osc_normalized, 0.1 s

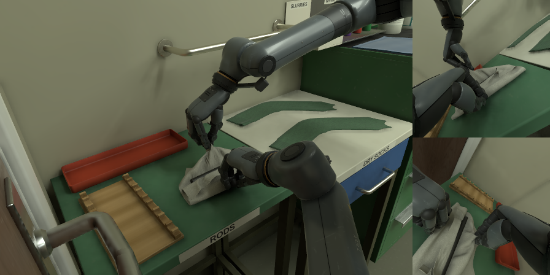R 580 75 80, 6 -2 -100, 30 95 0, 0, tips 16 38 125, 24 50 125, 6 50 126, -13 48 121. L 471 83 19, 40 -5 -92, -91 12 -40, 0, tips 16 -43 122, 24 -51 125, 6 -50 124, -13 -51 121. Camera 125 480 425, 66 -58 -48, -69 -72 -7

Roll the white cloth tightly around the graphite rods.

[-0.035, 0.008, 0.013, 0.000, 0.000, 0.000, 1.00, 0.000, 0.000, 0.000, 0.000, 0.000, 0.000, 0.000, 0.000, 0.000, 0.000, 0.000, 0.000, 0.000, 0.000, 0.000, 0.000, 0.000, 0.000, 1.00, 0.001, -0.023, -0.012, 0.000, 0.016, -0.012, 0.000, 0.010, -0.007, 0.000, 0.000, 0.000]
